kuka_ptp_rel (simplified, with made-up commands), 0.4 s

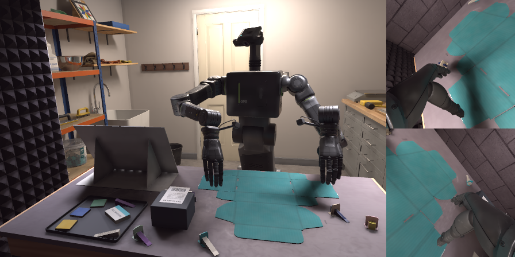R joints 78 16 -84 67 65 -62 29, 595 -25 986, -12 -6 -99, 89 43 -14, 96, tips 15 -12 123, 21 106 124, 4 106 125, -13 107 122, -28 104 102. L joints 21 33 1 110 31 -100 14, 451 348 987, -14 -1 -99, -99 -8 14, 96, tips 15 12 123, 21 -106 124, 4 -106 125, -13 -107 122, -28 -104 102. Torso joints 390. Base. Camera 1507 281 1414, -89 -39 -24, -39 92 -4

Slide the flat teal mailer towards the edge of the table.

R: PTP_REL {A1 -4.77, A2 -1.91, A3 -1.10, A4 -3.43, A5 -3.41, A6 4.54, A7 0.11}
L: PTP_REL {A1 -6.00, A2 -1.34, A3 -0.68, A4 -2.54, A5 -2.98, A6 8.47, A7 -1.13}
